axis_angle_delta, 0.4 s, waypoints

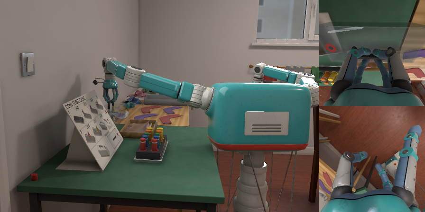R 619 -206 151, 25 4 -97, -97 9 -24, 31, tips 0 -22 123, 90 0 114, 0 22 123, -96 0 108. L 372 716 177, 1 -1 -100, 79 61 0, 15, tips 0 12 121, 12 0 122, 0 -17 122, -17 0 122. Base. Camera -1367 530 481, 98 -5 -19, -5 -100 1

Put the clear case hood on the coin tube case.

right position: 0.0 0.0 0.0; thumb: 0.0 0.0 0.0; index: 0.4 0.0 -0.3; middle: 0.0 0.0 0.0; ring: 0.0 0.0 0.1
left position: 0.1 -0.1 0.6; gripper: 0.0; thumb: 0.0 -2.6 -2.1; index: -3.7 -0.1 -3.4; middle: -0.1 4.0 -3.5; ring: 3.9 -0.1 -3.4
base: 0.0 0.0 0.0
